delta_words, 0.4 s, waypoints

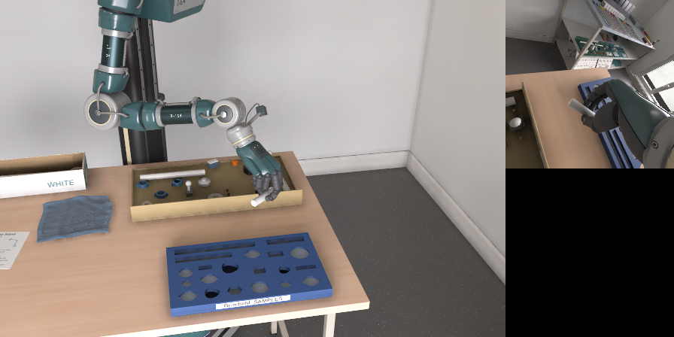R 32 753 1202, 0 100 2, 76 1 -65, 13, tips 15 32 124, 23 60 125, 6 59 125, -10 42 57, -22 42 51. Base. Camera 1600, 0 49 87, 100 0 0

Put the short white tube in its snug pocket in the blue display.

R right 38 down 19 near 69 cw 29 tipleft 1 close 13t501511497i499496499m500494498r500501499l500500499 B500500500
